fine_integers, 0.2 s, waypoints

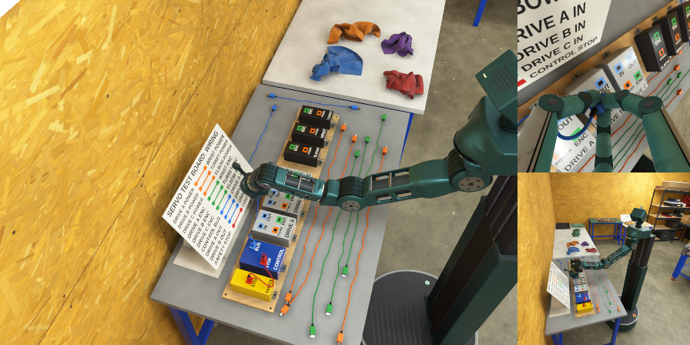R 658 -193 179, -16 -57 -81, -94 -16 30, 7, tips 0 -13 151, 6 3 148, -13 8 151. Base. Camera 558 840 1556, 7 -62 -78, -100 -5 -5
65832,-19271,17940,20110,-15448,3033,670,0,-1311,15074,579,334,14760,-1313,758,15078,0,0,0

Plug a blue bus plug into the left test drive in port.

67349,-15355,21893,21742,-16589,1890,896,-100,889,13674,-921,-366,13760,1587,-1442,12478,-9,0,1
